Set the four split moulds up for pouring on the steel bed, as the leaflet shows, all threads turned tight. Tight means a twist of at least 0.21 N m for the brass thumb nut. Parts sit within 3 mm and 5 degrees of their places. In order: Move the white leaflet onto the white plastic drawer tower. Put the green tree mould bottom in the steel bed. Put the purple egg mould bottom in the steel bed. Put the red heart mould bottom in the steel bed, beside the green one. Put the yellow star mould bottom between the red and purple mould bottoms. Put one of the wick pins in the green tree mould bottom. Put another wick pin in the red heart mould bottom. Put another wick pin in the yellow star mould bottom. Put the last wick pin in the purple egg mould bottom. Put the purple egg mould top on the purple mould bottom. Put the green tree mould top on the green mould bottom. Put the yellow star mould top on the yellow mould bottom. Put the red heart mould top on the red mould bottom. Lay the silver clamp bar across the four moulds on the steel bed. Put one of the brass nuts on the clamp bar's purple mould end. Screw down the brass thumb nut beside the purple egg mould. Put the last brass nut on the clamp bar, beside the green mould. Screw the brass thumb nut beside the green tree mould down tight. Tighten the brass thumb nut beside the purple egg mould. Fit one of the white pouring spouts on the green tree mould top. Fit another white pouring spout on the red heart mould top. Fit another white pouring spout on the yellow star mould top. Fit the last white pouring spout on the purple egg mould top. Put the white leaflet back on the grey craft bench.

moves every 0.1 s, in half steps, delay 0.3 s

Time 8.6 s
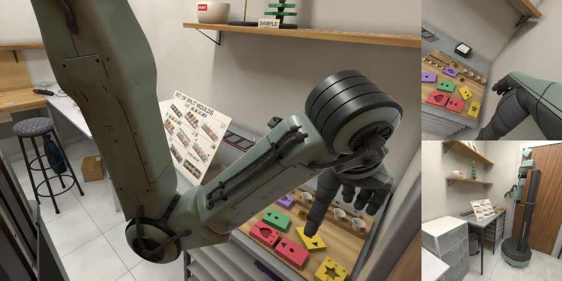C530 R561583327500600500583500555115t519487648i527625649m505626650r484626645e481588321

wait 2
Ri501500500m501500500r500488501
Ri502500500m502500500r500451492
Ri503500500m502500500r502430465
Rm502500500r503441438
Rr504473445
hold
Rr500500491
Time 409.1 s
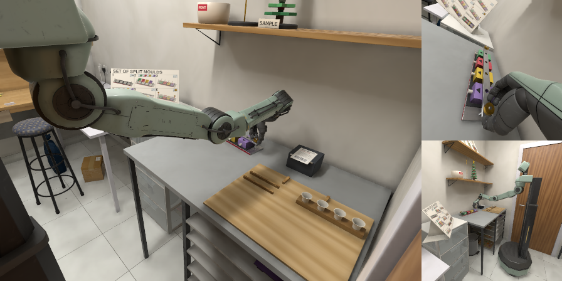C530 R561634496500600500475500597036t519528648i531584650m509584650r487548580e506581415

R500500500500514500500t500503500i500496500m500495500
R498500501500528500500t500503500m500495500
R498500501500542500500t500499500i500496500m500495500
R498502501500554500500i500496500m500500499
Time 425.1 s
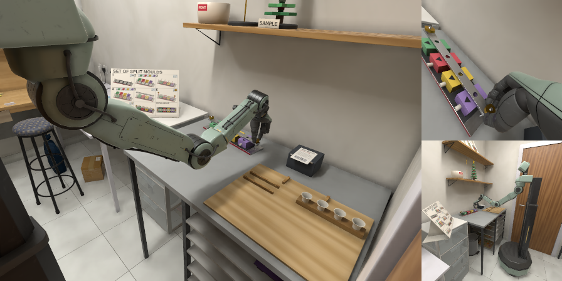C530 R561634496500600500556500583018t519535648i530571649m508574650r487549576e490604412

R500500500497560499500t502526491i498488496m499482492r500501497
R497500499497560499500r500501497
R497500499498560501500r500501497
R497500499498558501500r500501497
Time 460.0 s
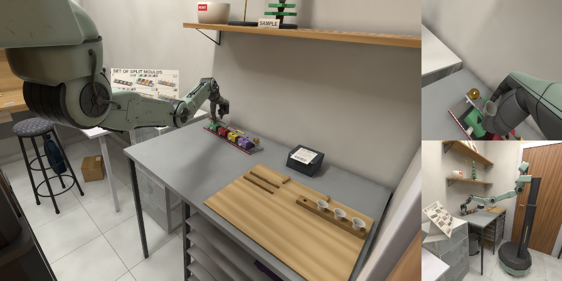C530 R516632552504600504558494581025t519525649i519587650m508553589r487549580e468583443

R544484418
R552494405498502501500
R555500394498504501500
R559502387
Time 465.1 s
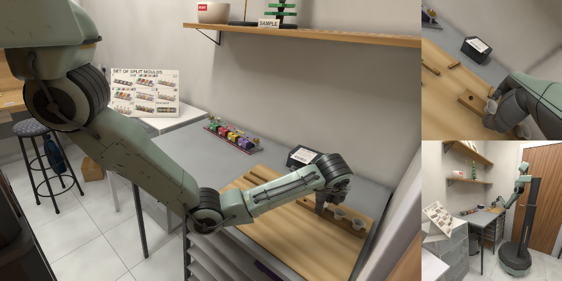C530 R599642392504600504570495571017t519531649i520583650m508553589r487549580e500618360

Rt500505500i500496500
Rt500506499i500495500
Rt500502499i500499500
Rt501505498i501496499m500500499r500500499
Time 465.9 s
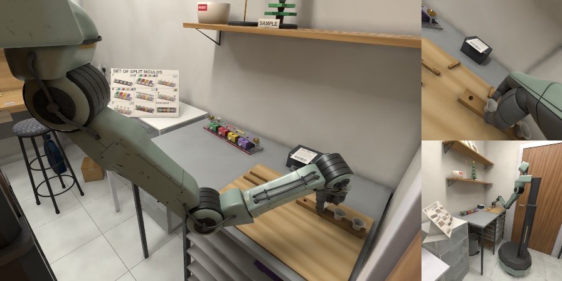C530 R599642392504600504570495571007t519538649i521577650m508553589r487549580e500618360

R498490501m500500496r500500497
R500480500i501493498m500500496r500500497
R500472500m500500496r500501497
R500470500
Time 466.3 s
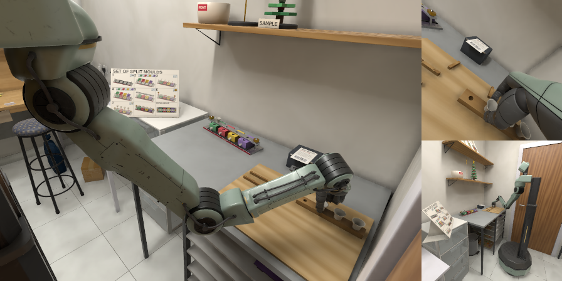C530 R599641392504600504570495571006t519539649i521576650m508553584r487549575e500618360

R499470503m500500497r500501497
R494472515
R486476528m500501497r500501497
R473482554500502500500
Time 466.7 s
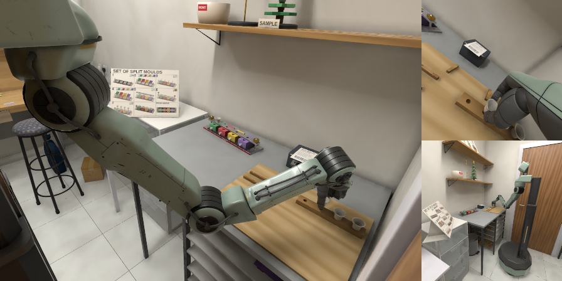C530 R599636392504600504570494571006t519539649i521576650m509553579r487550571e502617360

R461488579
R452494598498502501500
R447496607
R447496610501502502500
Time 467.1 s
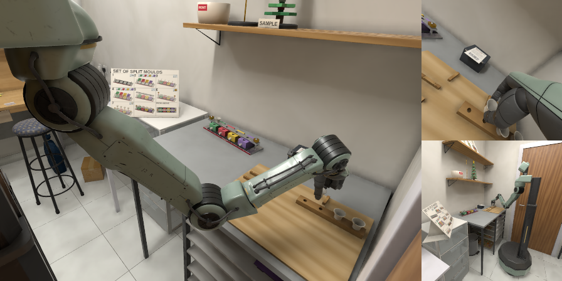C530 R596631398504600504570494571006t519539649i521576650m509554576r487551568e501617363

R446496608
R444496609500502500500
R445498611500502500500
R447498610502502499500
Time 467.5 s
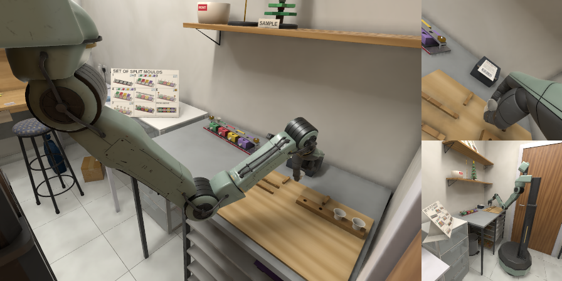C530 R585630421504600503571495570006t520539649i521576650m509554575r487551568e495620374

R447496610502502499500
R446496608
R446496608500502500500
R447498610
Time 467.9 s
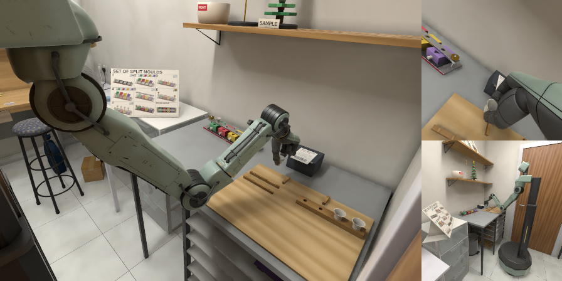C530 R573629445504600503573495569006t520539649i521576650m509554575r487551568e489621385

R445496611502502499500
R444496609503504501500
R446496608
R447496610500502500500
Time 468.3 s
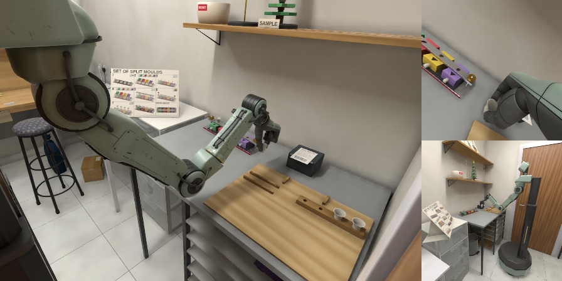C530 R561628469504600503574495567006t520539649i521576650m509554575r487551568e484619397

R447498610
R445496611502502499500
R446496608
R447496607502502499500
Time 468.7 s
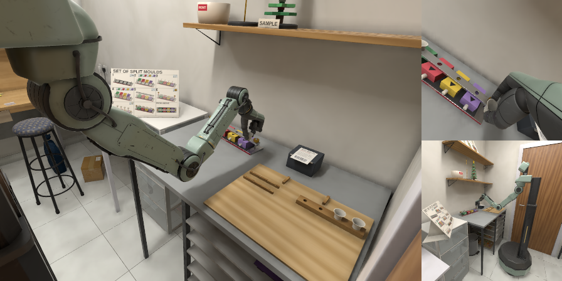C530 R549628493503600503575495566006t520539649i521576650m509554575r487551568e480614411

R448496604
R453500593502502499500
R462502576
R473506554
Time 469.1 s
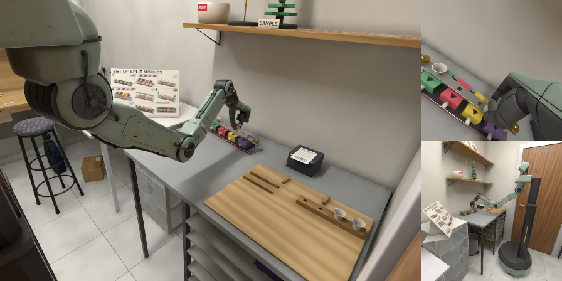C530 R537627517503600503576496564006t520539649i521576650m509554575r487551568e475604425

R484508534
R494510515
R498508505
hold
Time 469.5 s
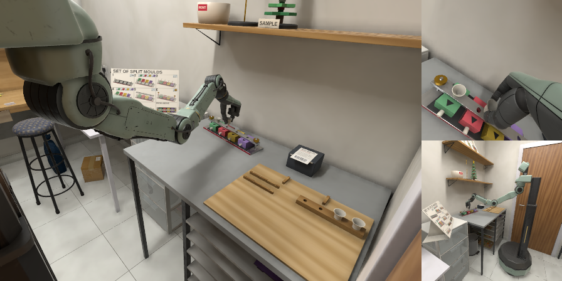C530 R528628535504600503577495564006t520539649i521576650m509554575r487551568e471594435

hold
hold
R502500499500502500500
hold
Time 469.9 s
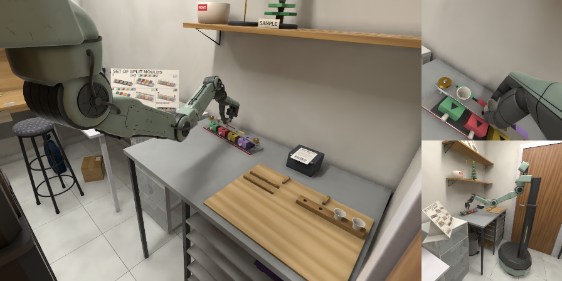C530 R528629537504600503577495564006t520539649i521576650m509554575r487551568e470593436

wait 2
R499502498
R500504496501502497500
R500508496
R499510498500500500500
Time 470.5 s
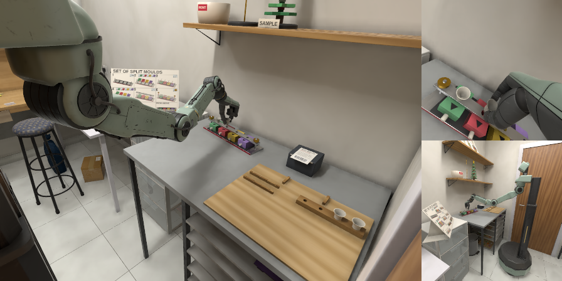C530 R528629537504600503577495563006t520539649i521576650m509554575r487551568e470593436

R500512500
R500510500
hold
hold
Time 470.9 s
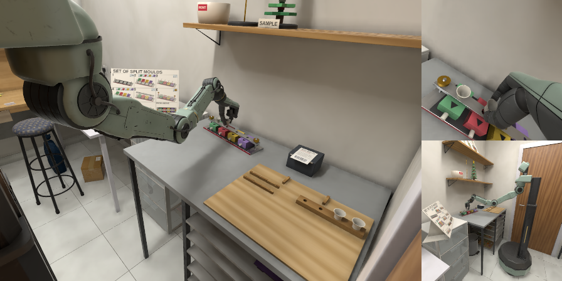C530 R528631536505600504578494562006t520539649i521576650m509554575r487551568e470594435

hold
R500504500
R500510500
R500510500
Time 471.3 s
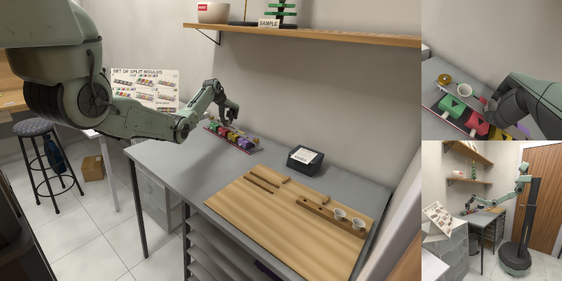C530 R528632536505600503578494562006t520539649i521576650m509554575r487551568e470595435

R500506500
hold
hold
R500502500
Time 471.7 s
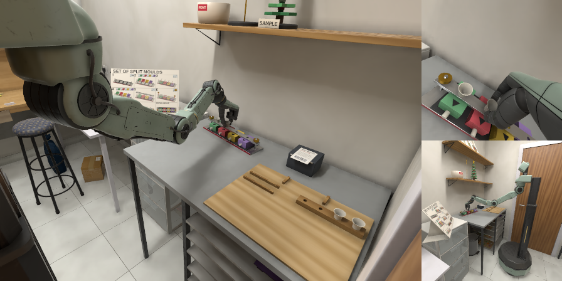C530 R528634536505600504578494562006t519539649i521576650m509554575r487551568e470595435

hold
hold
hold
Rt500504499i500496499
Rt500499500i500499500
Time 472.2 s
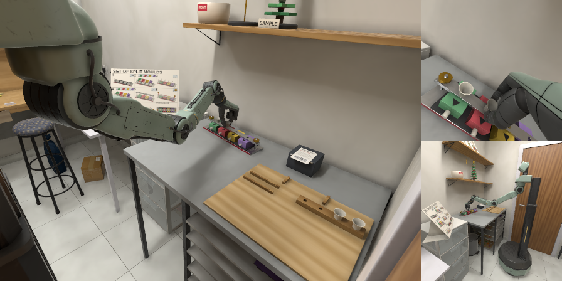C530 R528634536505600503578494562006t520539649i521576650m509554575r487551568e470595435

Ri500501500
hold
Rt500499500i500501500
Ri500501500
Rt500494500i499505500m500500501r500500501
Rt500490500i499508500m500499506r500498506
Rt500489500i499509500m500499507r500499506
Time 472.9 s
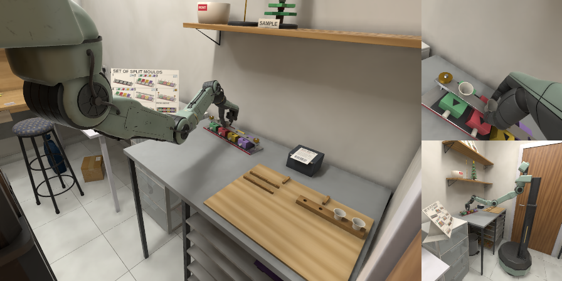C530 R528634536505600503578494562009t519538649i521578650m509554575r487551568e470595435

Ri499505500m499500507r500499507
Ri500501500m499500507r500499506
Rm500500503r500499505
Rm500500503
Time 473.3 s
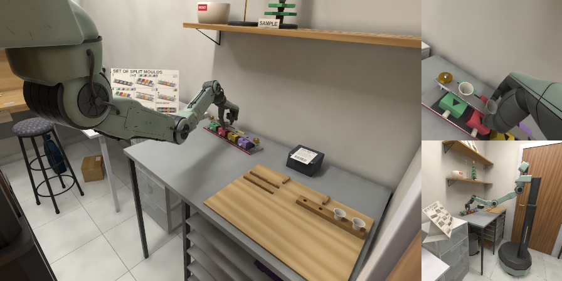C530 R528634536505600503578494562021t519529649i520586650m509553580r487549572e470595435

Rm500500503r500500502
hold
Rm500500502
R500498500
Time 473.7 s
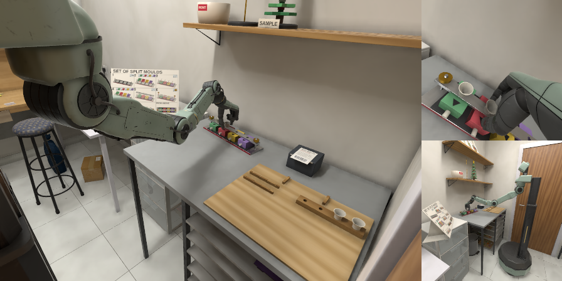C530 R528634536505600503578494562025t519525649i520587650m508553586r487548579e470595435

Rm500500501
R501488497
R503468494
R513456474
R529458445500498500500
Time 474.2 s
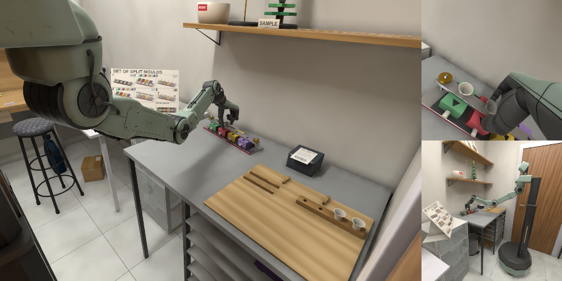C530 R528634536505600503578494563025t519525649i520587650m508552589r487548580e470595435

R545472416
R555486398498498501500
R559496392498498501500
R560502391498498501500
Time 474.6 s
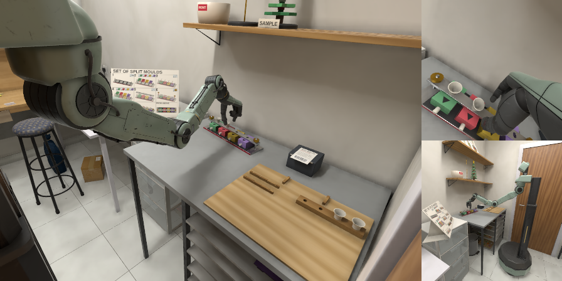C530 R532625528505600504577493563025t519525649i520587650m508552589r487548580e471598432

R559504389498498501500
R559504387498498501500
R560502389498498501500
R560502389498498501500
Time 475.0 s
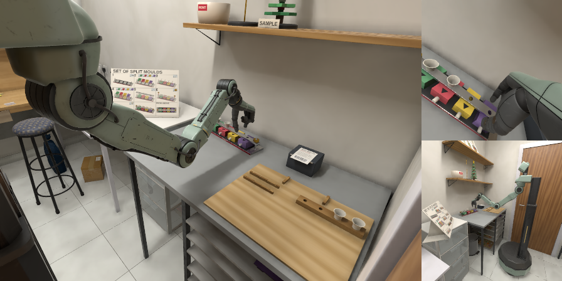C530 R544624505505600504576493564025t519525649i520587650m508552589r487548580e477608419

R560502389498498501500
R560504389498498501500
R560502389499498503500
R558504390499498503500
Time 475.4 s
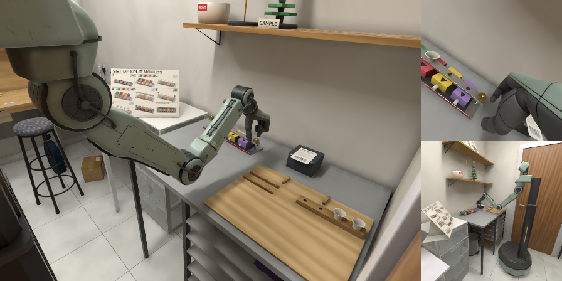C530 R557625480505600504575494566025t519525649i520587650m508552589r487548580e482616406

R559502392500498500500
R559502392498498501500
R558502390498498501500
R558502390500498500500
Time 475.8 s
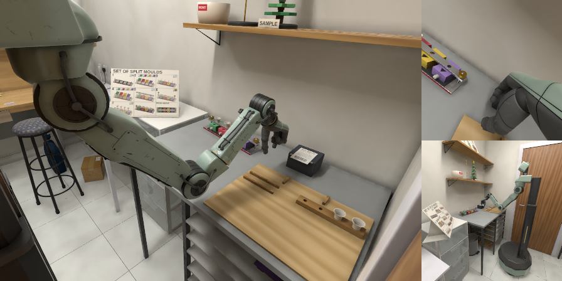C530 R570625456504600504574494567025t519525649i520587650m508552589r487548580e488619393

R556502391500498500500
R557502393500498500500
R559502392498498501500
R559500392497498499500
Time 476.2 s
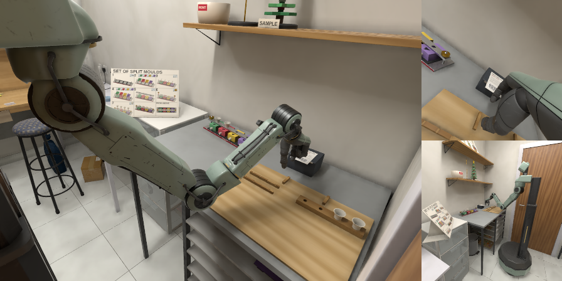C530 R583626432504600504573494568025t519525649i520587650m508552589r487548580e495619381

R558502390499498498500
R558502390500498500500
R554504399500498500500
R547506412
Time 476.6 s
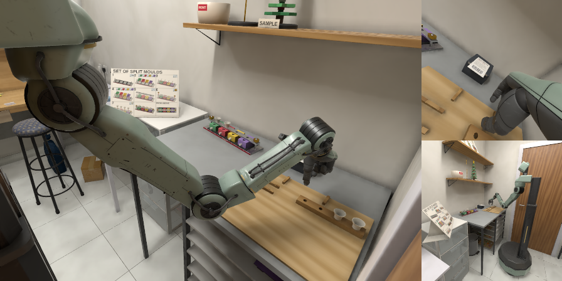C530 R595626408504600504571495570025t519525649i520587650m508552589r487548580e502616370

R535510432
R523510455
R511512475499498498500
R505512488
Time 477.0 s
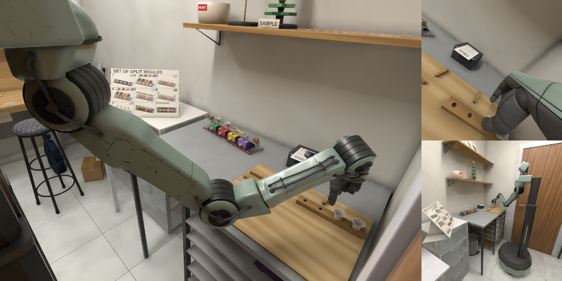C530 R607628387504600504570495571025t519525649i520587650m508552589r487548580e509610359

R501510497500500500500
hold
hold
hold
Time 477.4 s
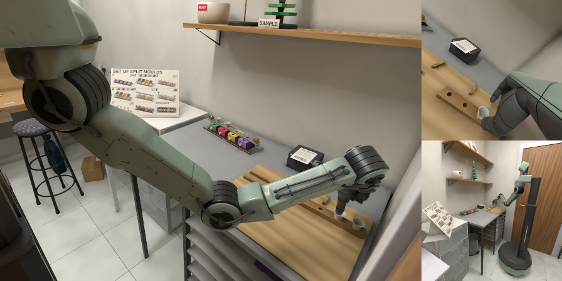C530 R609630382504600504570494572025t519525649i520587650m508552589r487548580e510608355

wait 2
R500520500
R503540501
R503546501
R500538500
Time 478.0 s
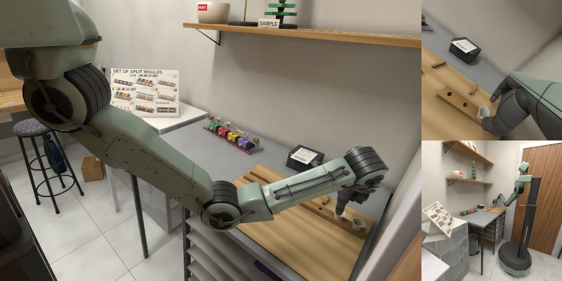C530 R609631382504600504570494571025t519525649i520587650m508552589r487548580e510609355

R498528501
R498514501
R500506500
hold
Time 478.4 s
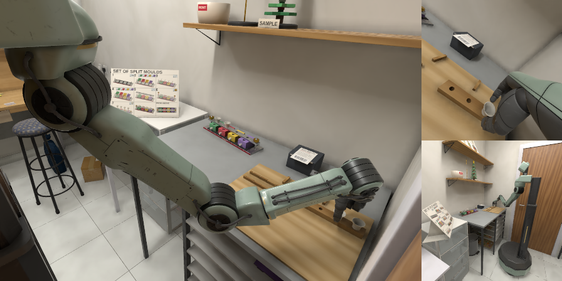C530 R609639382503600504570495571025t519525649i520587650m508552589r487548580e508611355

hold
hold
Rt500505500i500496500
Rt500506500i500494500
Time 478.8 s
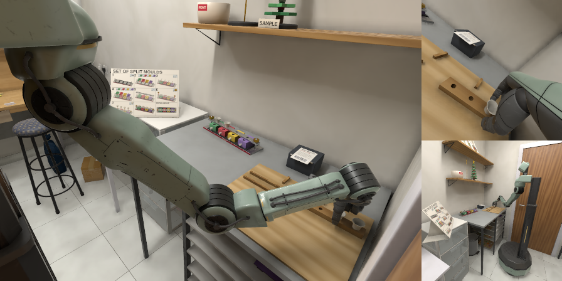C530 R609642382504600504570494571025t519525649i520587650m508552589r487548580e507612355

Rt500506500i500494500
Rt500506500i501494500
Rt500505500i501494500
Rt500505500i501494500
Rt500505500i500494500
